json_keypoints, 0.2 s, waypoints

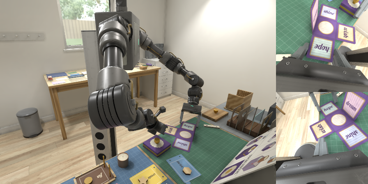R 297 -216 41, 46 58 -67, 78 -63 -1, 0. L 462 -98 18, -24 -65 -73, -94 34 1, 86. Base. Camera 241 -913 524, -11 93 -35, 99 11 -1
{"right": {"points": [242.3, -285.8, 121.9, 289.7, -210.2, 41.0, 305.2, -222.8, 40.8]}, "left": {"points": [490.2, -20.5, 105.1, 411.5, -80.2, 18.7, 511.8, -115.8, 17.5]}, "base": [0.0, 0.0, 0.000]}

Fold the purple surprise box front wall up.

{"right": {"points": [209.1, -249.0, 112.1, 266.2, -182.2, 29.8, 279.8, -196.9, 29.8]}, "left": {"points": [494.7, -28.5, 125.4, 414.2, -82.6, 38.2, 509.8, -117.3, 31.1]}, "base": [-0.1, 0.0, 0.000]}
